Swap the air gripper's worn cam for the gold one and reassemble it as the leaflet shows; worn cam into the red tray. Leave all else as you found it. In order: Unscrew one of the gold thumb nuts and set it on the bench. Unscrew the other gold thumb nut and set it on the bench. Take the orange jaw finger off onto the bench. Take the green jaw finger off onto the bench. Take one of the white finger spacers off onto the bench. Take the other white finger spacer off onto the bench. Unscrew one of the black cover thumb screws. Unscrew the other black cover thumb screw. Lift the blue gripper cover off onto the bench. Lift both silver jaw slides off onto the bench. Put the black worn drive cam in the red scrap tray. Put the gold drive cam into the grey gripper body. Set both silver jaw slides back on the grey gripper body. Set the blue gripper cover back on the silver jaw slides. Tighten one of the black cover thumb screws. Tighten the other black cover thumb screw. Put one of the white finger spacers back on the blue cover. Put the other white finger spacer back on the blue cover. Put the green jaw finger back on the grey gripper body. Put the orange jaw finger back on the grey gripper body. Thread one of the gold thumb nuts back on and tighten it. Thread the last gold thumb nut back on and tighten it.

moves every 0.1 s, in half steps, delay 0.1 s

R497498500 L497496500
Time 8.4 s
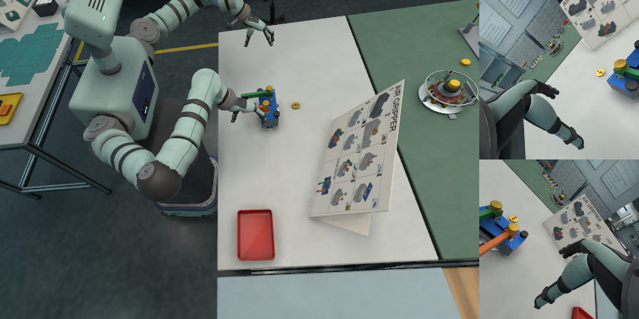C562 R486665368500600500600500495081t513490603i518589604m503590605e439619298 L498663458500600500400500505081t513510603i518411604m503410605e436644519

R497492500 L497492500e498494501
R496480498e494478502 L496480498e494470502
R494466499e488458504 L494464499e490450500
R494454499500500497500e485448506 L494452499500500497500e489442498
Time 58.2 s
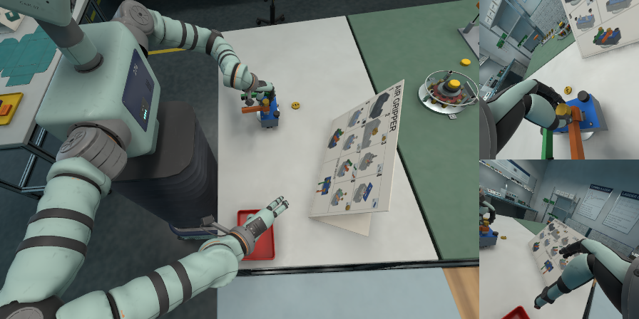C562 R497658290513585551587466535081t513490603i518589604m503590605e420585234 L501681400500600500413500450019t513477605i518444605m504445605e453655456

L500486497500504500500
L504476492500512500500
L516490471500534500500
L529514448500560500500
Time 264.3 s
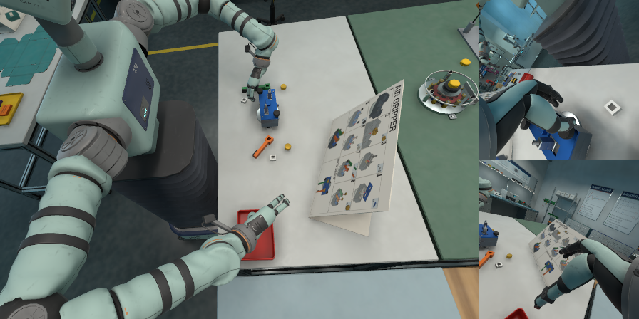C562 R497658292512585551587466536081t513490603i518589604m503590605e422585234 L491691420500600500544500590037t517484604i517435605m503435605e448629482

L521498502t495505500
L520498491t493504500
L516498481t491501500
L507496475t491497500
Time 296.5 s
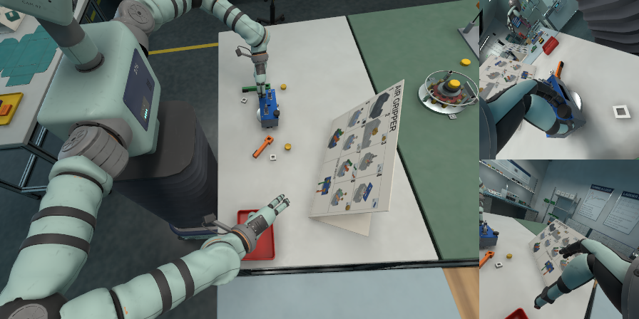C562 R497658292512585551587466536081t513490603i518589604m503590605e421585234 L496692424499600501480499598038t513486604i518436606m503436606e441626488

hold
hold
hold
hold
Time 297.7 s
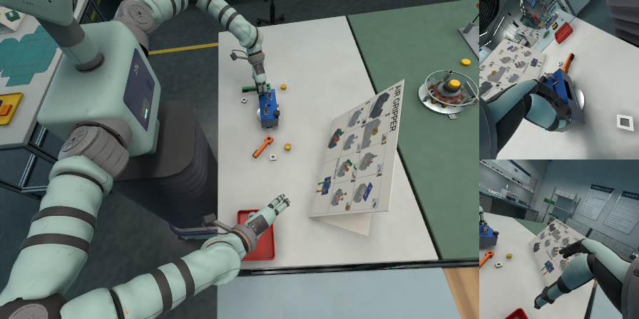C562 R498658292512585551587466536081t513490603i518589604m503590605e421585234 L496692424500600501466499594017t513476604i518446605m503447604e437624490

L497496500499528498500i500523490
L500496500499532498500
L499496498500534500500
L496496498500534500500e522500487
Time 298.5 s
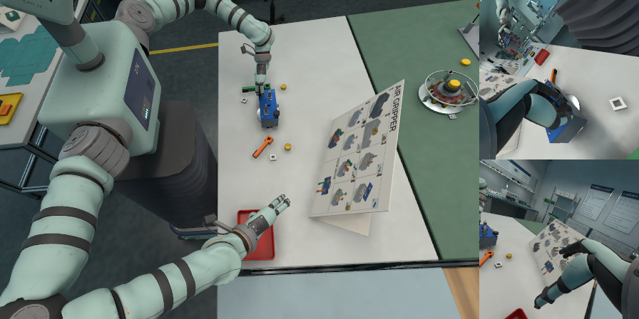C562 R498658292512585551587466536081t513490603i518589604m503590605e421585234 L497692424501600500511500599014t519475604i522447605m503449604e443626486

L494496499501534502500t494475489i494517493
L497496500500536500500t493479491i495514494m502505497
L500496500502536499500t492482493i498513495m502506497
L500496500502534499500t491483493
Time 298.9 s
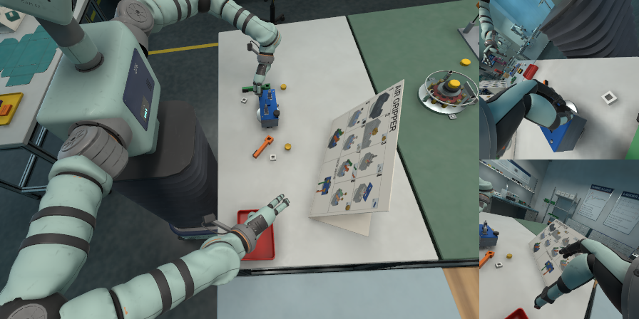C562 R497658292512585551587466536081t513490603i518589604m503590605e421585234 L496692424500600500536500593014t519474604i518447605m503447605e448628482

L502496499500532500500t491481493i500515495
L502496499500520500500t490479492i500517494m501508497
L500496500t489476490i500518493m501508496
Lt488477490
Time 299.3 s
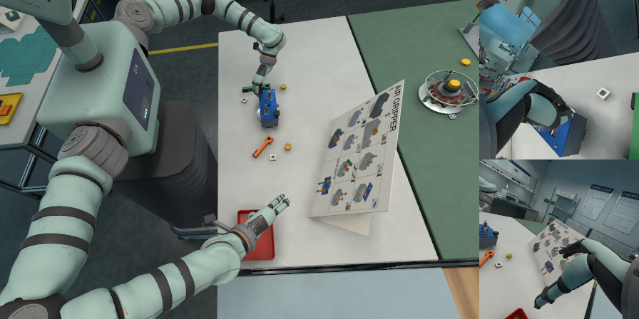C562 R497658292512585551587466536081t513490603i518589604m503590605e421585234 L496692424500600499552500585013t521473604i517447605m503448604e451628479

Lt487479490i499516493
L500496500502502499500t487476489i499518493m501509496
L500496500502514499500t487474487i499519491m501510495
L503496500501526502500t487473487
L503496500501532502500i499520491
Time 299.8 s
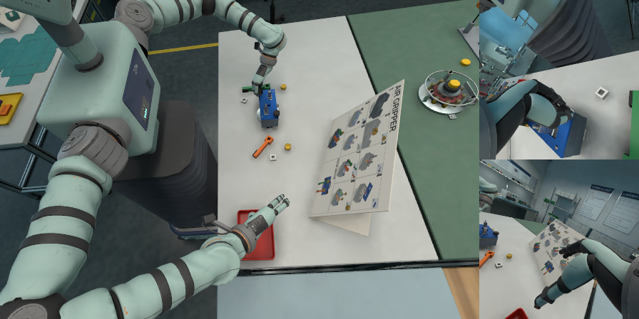C562 R497658292512585551587466536081t513490603i518589604m503590605e421585234 L496692424500600500558500582013t521473603i516447605m503448604e452628478

L502496499500532500500t485474487i501521491
L503496498500520497500
Lt484475487i504522490m501511495
hold
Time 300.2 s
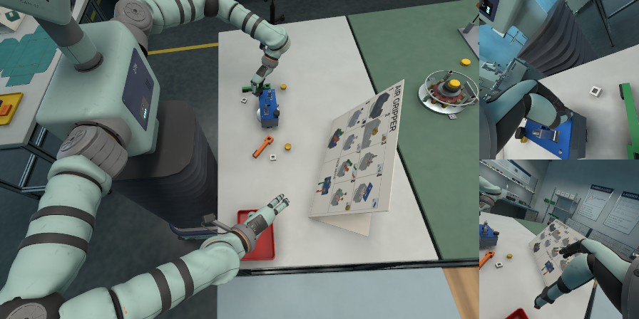C562 R497658292512585551587466536081t513490603i518589604m503590605e422585234 L496692425501600500571500570012t521472603i513447604m503448604e456629475

hold
Lt492487496i502512496m501505498
Lt499500500i499500500m501500500
Lt499501500i499499500m500499500
L503496500t498502500i499499500m500498500
Lt497502500i499499500m500498500
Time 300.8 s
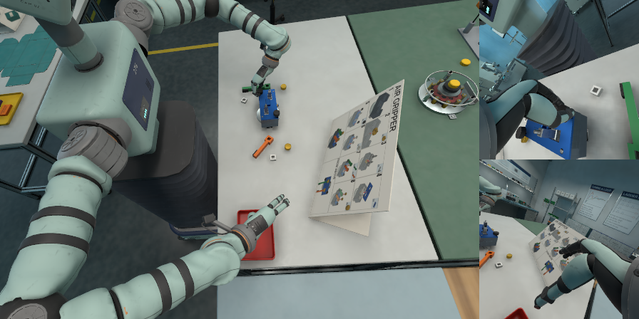C562 R497658291512585551587466536081t513490603i518589604m503590605e421585234 L496692424501600500571500570014t524473603i514445605m503447604e456629475

Lt497503500i499498500m500498500
Lt493511501i500491500m500492500
Lt490514501i501489500m500491501
Lt492510501i503493500
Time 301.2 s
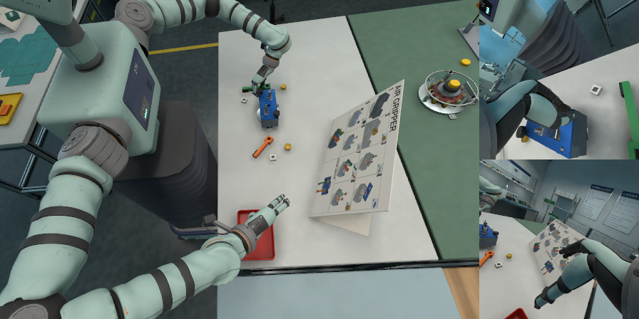C562 R498658292512585551587466536081t513490603i518589604m503590605e421585234 L496692424501600500572500570023t521477603i513441605m503443604e456629475

Lt495504500i502499500
Lt498500500i503501500
hold
hold
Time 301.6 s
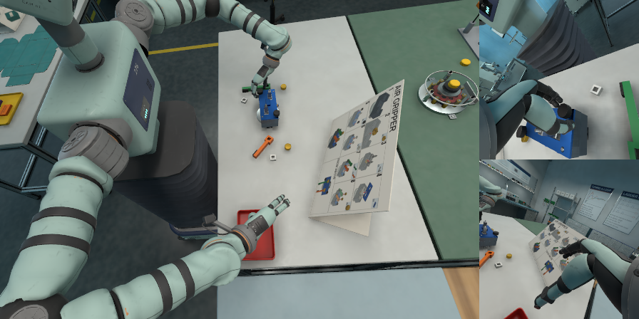C562 R498658291512585551587466536081t513490603i518589604m503590605e421585234 L496692424501600500571499570039t513486604i516435605m503436605e456629475

hold
L497498500500478500500
L497498500500436500500
L497498502500410500500
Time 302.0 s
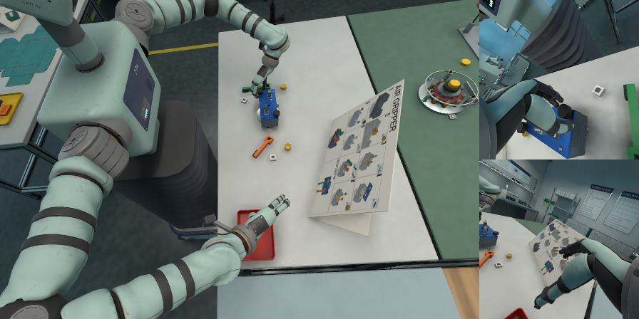C562 R498658291512585551587466536081t513490603i518589604m503590605e421585234 L496692424500600501561499579038t513486604i517435605m503436605e455629476

L497496502498402501500e441486549
L498496501499400498500
L498498501499400498500
L499498498497422500500
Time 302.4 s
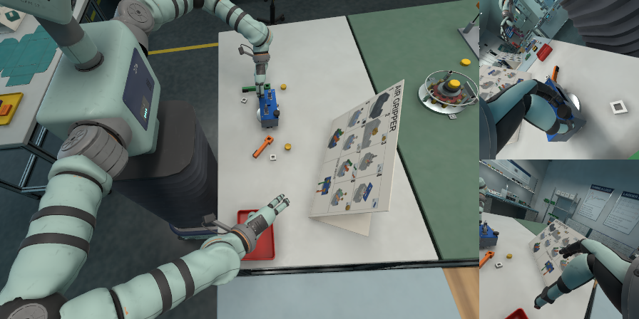C562 R497658292512585551587466536081t513490603i518589604m503590605e421585234 L496692424500600501490499600038t513486604i518435605m503436605e442626486

L499496498497464500500
hold
hold
hold
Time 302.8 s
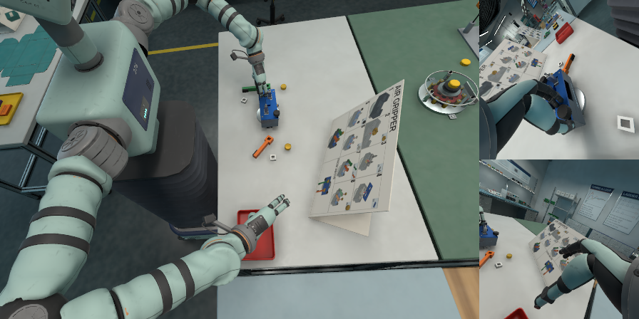C562 R498658291512585551587466536081t513490603i518589604m503590605e422585234 L496692424500600500465500594038t513486604i518435605m503436605e438623490

hold
L496496501t500497500i500502500m501503500
Lt500492500i500508500m501509500
Lt500488500i500512500m500512500
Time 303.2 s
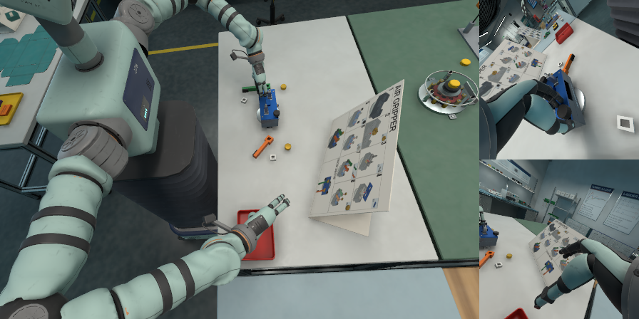C562 R497658292512585551587466536081t513490603i518589604m503590605e421585234 L496692424500600500465500594035t513485604i517436605m503437605e438623490

Lt500497500i500503500m500501500
Lt501487497i500508498m500504498
L498498501502502499500t502475490i500515494m500507496
L498496501502514499500t503467485i499520492m500511496
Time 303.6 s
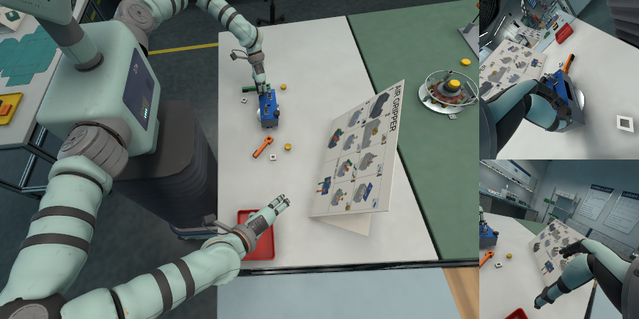C562 R498658292512585551587466536081t513490603i518589604m503590605e422585234 L496692424500600500466500594019t513477604i518445605m504445605e438623490

L499496498499526498500
L499496498499532498500t502469485i499521491m501511496
L499496498500534500500
L499496498500534500500i501522491
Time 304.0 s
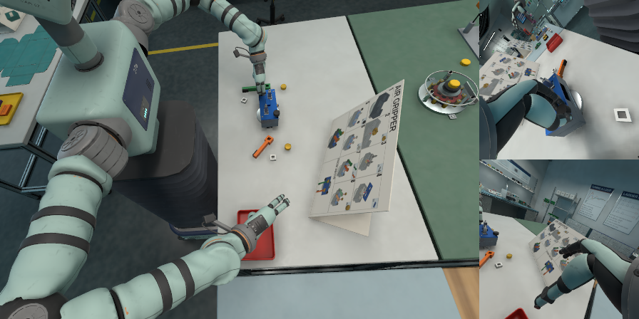C562 R498658292512585551587466536081t513490603i518589604m503590605e422585234 L496692424501600500485500599016t516475604i515445604m503447604e439625489

L497496500500534500500
L497496500500534500500t497469485
L496496498500534500500
L494496499500534500500t495469486
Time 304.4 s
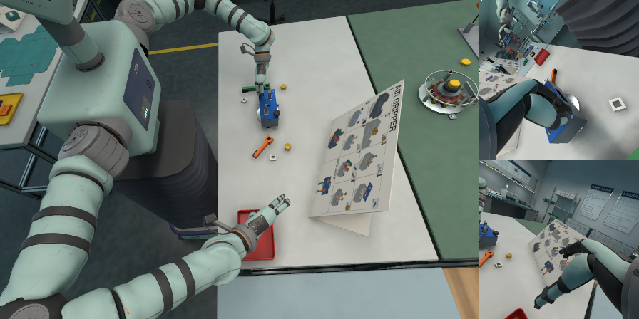C562 R498658292512585551587466536081t513490603i518589604m503590605e421585234 L497692424501600500510500599015t519474604i515445605m503448604e443627486

L494496499500536500500
L494496499502536499500t492470485
L494496499503534500500
L493496500501534502500t488473487m501507497
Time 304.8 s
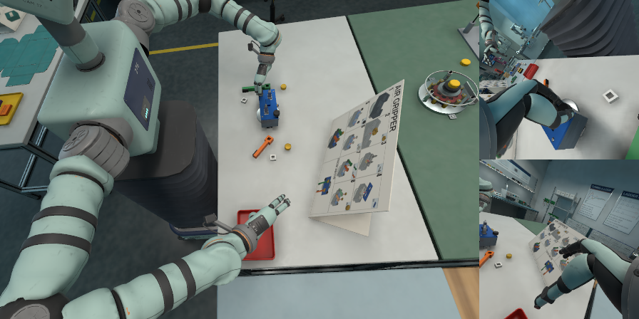C562 R498658292512585551587466536081t513490603i518589604m503590605e421585234 L497692424501600500536500593013t523473603i514445605m503449604e447628482

L493496500500532500500
L493496500500522500500t485474487m502506497
Lt484475488i503521492
Lt483476488m502505497
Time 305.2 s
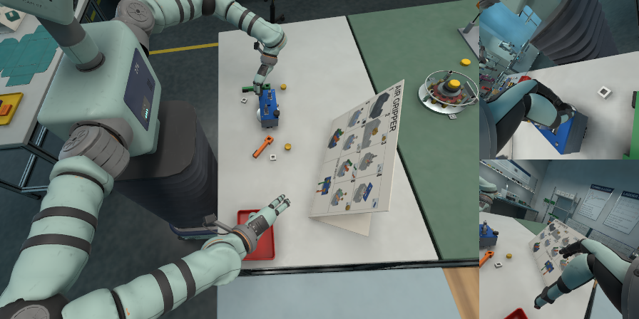C562 R498658292512585551587466536081t513490603i518589604m503590605e421585234 L497692424500600499552500586013t523473603i514445605m502450604e451629479

Li502520492
Lt490481492i500514495m501504498
Lt495493499i499505499m500501500
Lt501500500i498499500m500499500
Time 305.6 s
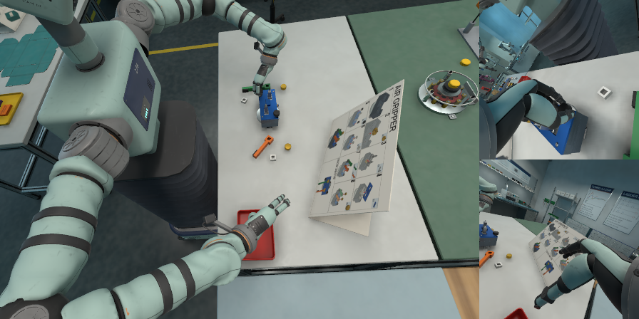C562 R498658291512585551587466536081t513490603i518589604m503590605e421585234 L497692424501600499552500586014t522474603i519445605m503449604e451629479

Lt500501500i499498500
Li499498500m500498500
Lt500501500i500497500m500498500
Lt498506500i500494500m500493500
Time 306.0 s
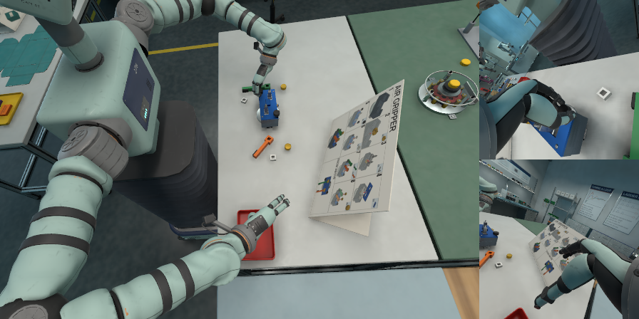C562 R497658291512585551587466536081t513490603i518589604m503590605e421585234 L496692424500600500552500585018t523476604i517443605m502447605e451629479

Lt494513500i500490500m501486500
Lt492510500i500493500m501489500
Lt493506500i500497500
hold
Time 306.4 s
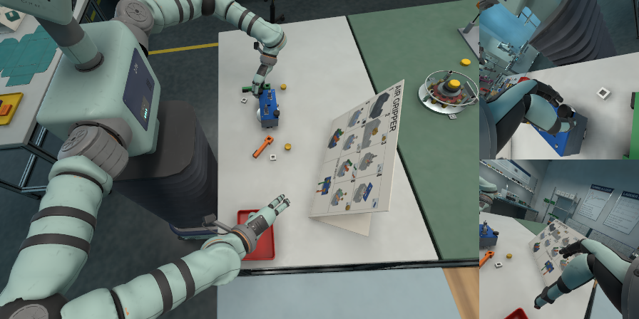C562 R498658292512585551587466536081t513490603i518589604m503590605e421585234 L496692424500600500553500585039t517486604i517434605m503435605e451629479

Lt497500500
L497494502
L497476502
L499456498502498499500e503470508
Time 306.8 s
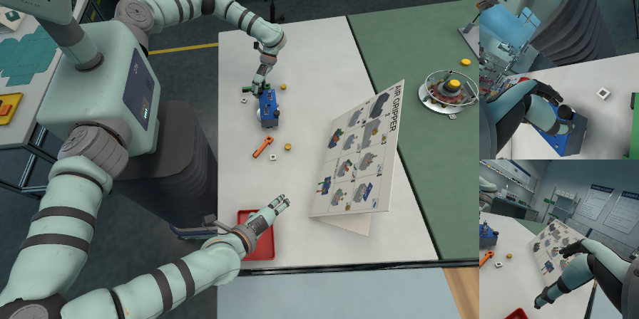C562 R498658291512585551587466536081t513490603i518589604m503590605e421585234 L496691424500600500553500585040t513487604i517434605m503434605e451629479

L505444487502484499500e504464509
L512444472500466500500
L522462452498444501500
L533484435498424501500
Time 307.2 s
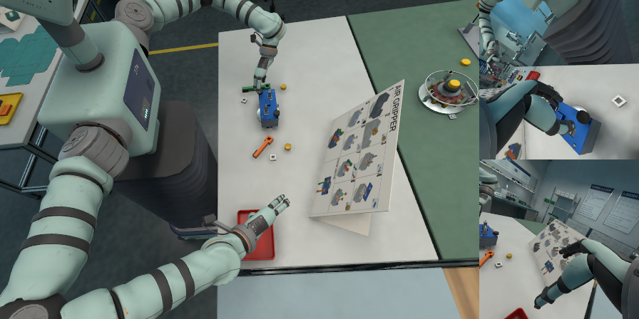C562 R498658291512585551587466536081t513490603i518589604m503590605e421585234 L499680419501600501535499594040t513487604i517434605m503434605e452622481

L535496429500416500500
L535498429499414498500
L535500429499416498500
L532506431499422498500
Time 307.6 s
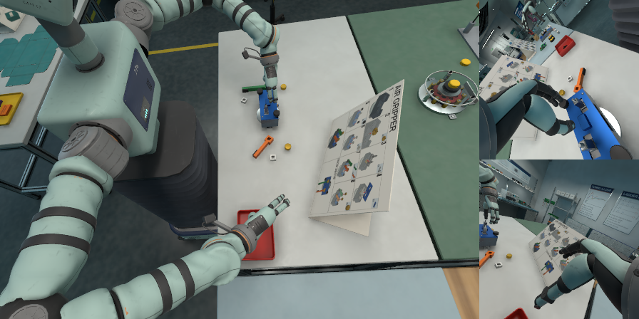C562 R498658292512585551587466536081t513490603i518589604m503590605e421585234 L507679404499600501473498596040t513487604i517434605m503434605e454620479

L523526449498444497500
L512546472498468497500
L505548489499484498500
L499538498
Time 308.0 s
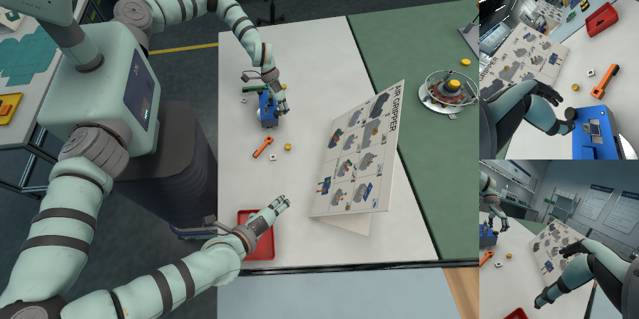C562 R498658291512585551587466536081t513490603i518589604m503590605e421585234 L511687394500600500440500580040t513487604i517434605m503434605e459623473

L497522502
hold
hold
hold
L507496490
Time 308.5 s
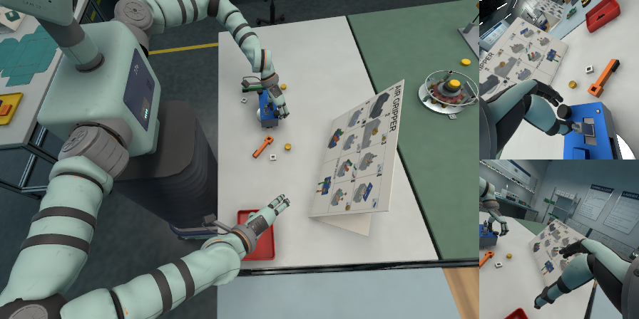C562 R498658291512585551587466536081t513490603i518589604m503590605e421585234 L511691394500600500439500579040t513487604i517434605m503434605e459627472

L516494484
L520494491
L522496499
L522496497
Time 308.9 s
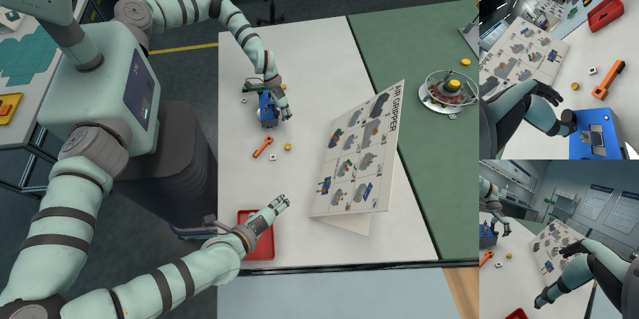C562 R497658291512585551587466536081t513490603i518589604m503590605e421585234 L514691392500600500439500579045t514492604i517434605m503434605e461627469

L521496488t499493500
L515496480t500491500
L506498474t501490500
L497498475t503491500
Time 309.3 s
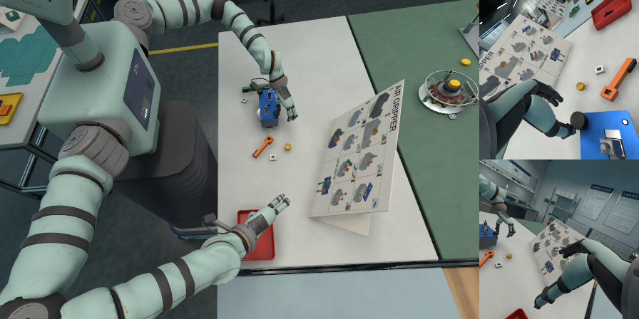C562 R498658292512585551587466536081t513490603i518589604m503590605e421585234 L519690390500600500439500580045t510491604i517434605m503434605e464627466

L487496478t504493500
L478496486t504497500
L476498497t502502500
L477498506t500504500
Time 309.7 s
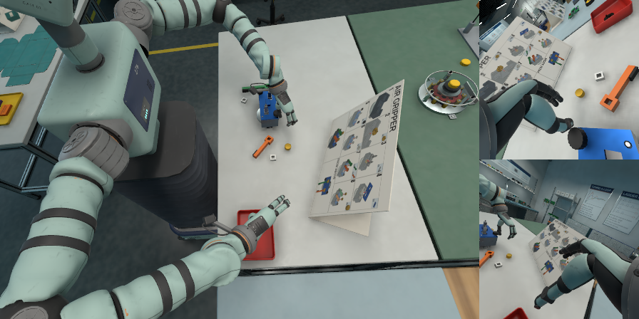C562 R498658291512585551587466536081t513490603i518589604m503590605e421585234 L517690385500600500439500580035t513482604i517434605m503434605e465628464

L478498513t499505500
L482500520t499507501m500500501
L490500527t498509501
L499500530t496510501
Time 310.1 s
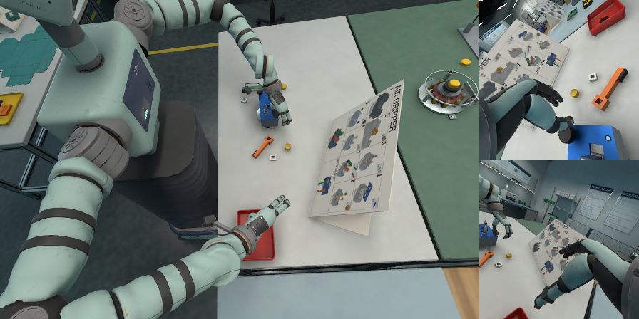C562 R498658291512585551587466536081t513490603i518589604m503590605e421585234 L513690386500600500439500579034t516481604i517434605m503434605e463628467

L508498529t494509500
L517498520t493506500
L523498511t492502500
L523498498t494498500
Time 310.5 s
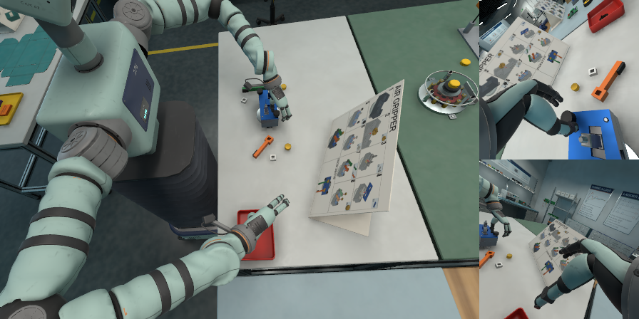C562 R497658292512585551587466536081t513490603i518589604m503590605e421585234 L514691392500600500439500579046t514493605i517434605m503434606e461627469

L521496488t498496500
L512496482t502495500
L504496478t503495500
L497496478t504495500
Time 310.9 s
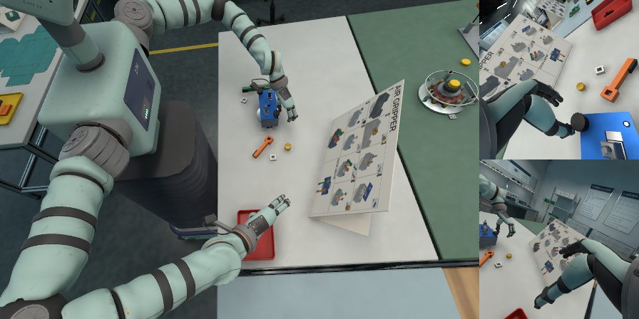C562 R498658291512585551587466536081t513490603i518589604m503590605e421585234 L519691389500600500439500580045t508491605i517434605m503434606e464627466

L488498479t506494500
L480498485t507496500
L474498494t507499500
L473498504t505501500
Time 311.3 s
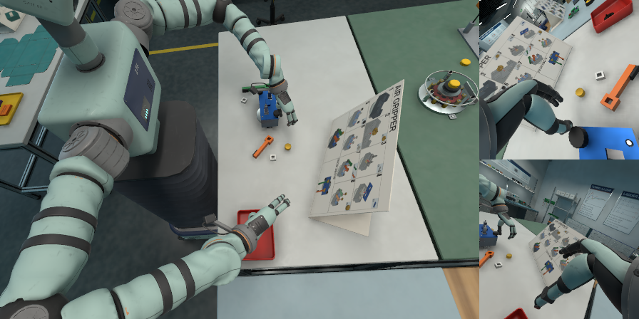C562 R498658291512585551587466536081t513490603i518589604m503590605e421585234 L517691385500600500440500580037t511483604i517434605m503434606e465628464

L476498515t503503500
L482498523t501504500
L491498526t499505500
L500498524t497505500
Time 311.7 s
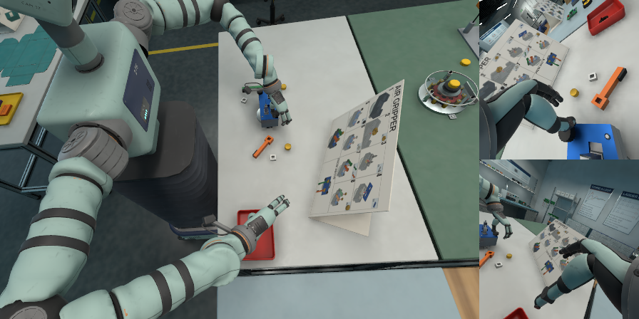C562 R497658291512585551587466536081t513490603i518589604m503590605e421585234 L513691387500600500439500579037t517484604i517434605m503434606e463628467

L507498524t494505501
L516498518t492505501
L523498511t490502500
L526498501t490498500
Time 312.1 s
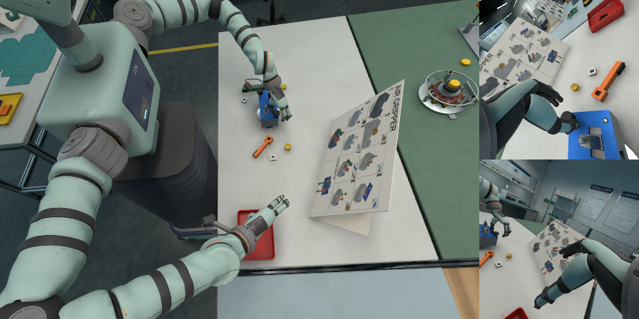C562 R497658291512585551587466536081t513490603i518589604m503590605e421585234 L514691391500600500439500579045t519491605i517434605m503434606e461627469

L525498490t492494499
L516496481t495492499
L504496475t499493500
L495496476t502496500
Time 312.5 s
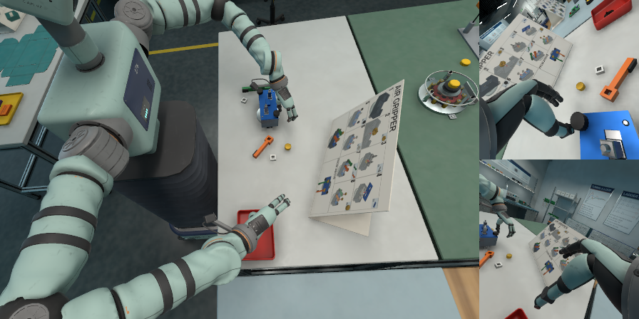C562 R498658292512585551587466536081t513490603i518589604m503590605e421585234 L519691390500600500439500580043t508489604i517434605m503434606e464627466

L489496481t503497500
L482498488t504499500
L477498495t505501501e498496504
L475498506
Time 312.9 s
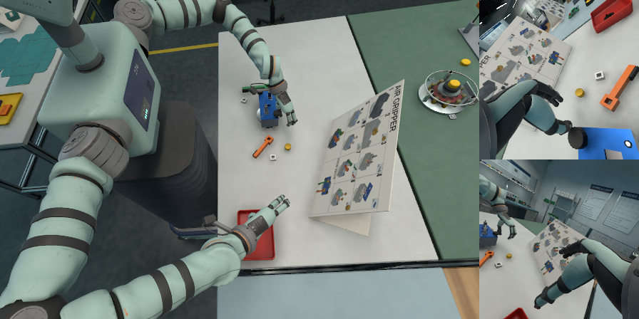C562 R498658291512585551587466536081t513490603i518589604m503590605e421585234 L517691385500600500439500580037t509483604i517434605m503434606e465628464

L476498515t504505501
L481498521t502507501
L488500528t500509500
L499500530t498510500
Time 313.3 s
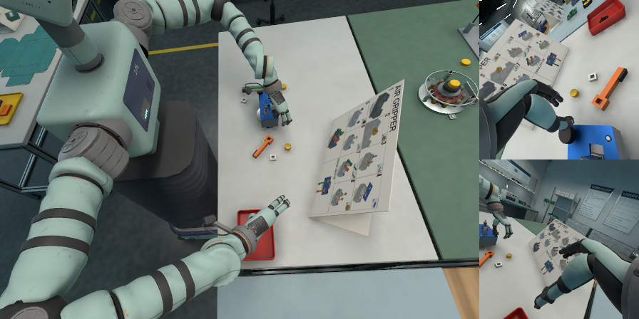C562 R498658291512585551587466536081t513490603i518589604m503590605e421585234 L513691386500600500439500580034t516481604i517434605m503434606e463627467

L510498527t496509500
L517498520t493507500
L523496511t492503500
L524496500t492499500
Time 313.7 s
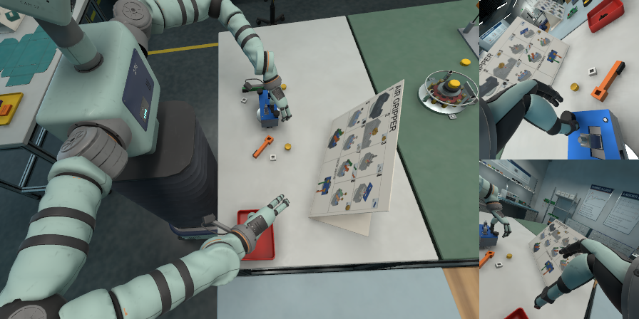C562 R497658291512585551587466536081t513490603i518589604m503590605e421585234 L514691391500600500439500579046t517492605i517434605m503434606e462626469

L522496489t495496500
L513496481t498495500
L505496477t500494500
L497496478t503494500
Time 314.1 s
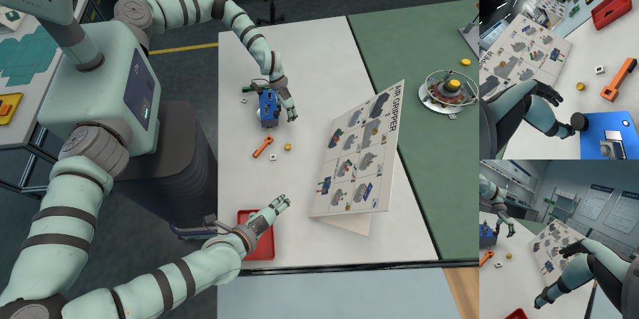C562 R498658292512585551587466536081t513490603i518589604m503590605e421585234 L519691390500600500439500580046t508492604i517434605m503434606e464626466

L488498479t504495500
L481498487t506497500
L475498496t506499500
L473498507t505502500
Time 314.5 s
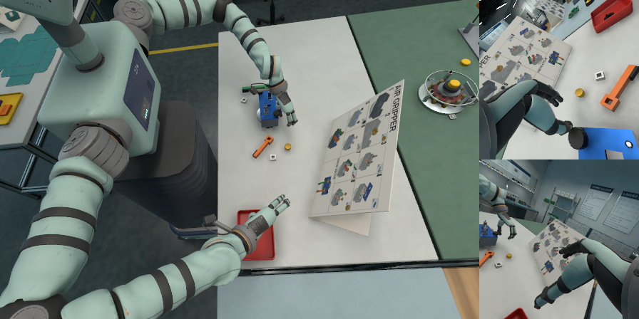C562 R498658291512585551587466536081t513490603i518589604m503590605e421585234 L518691385500600500440500580037t509484604i517434605m503434606e465627463

L476498515t503504501
L481500521t502506501
L490500527t500507501
L499500530t497508501
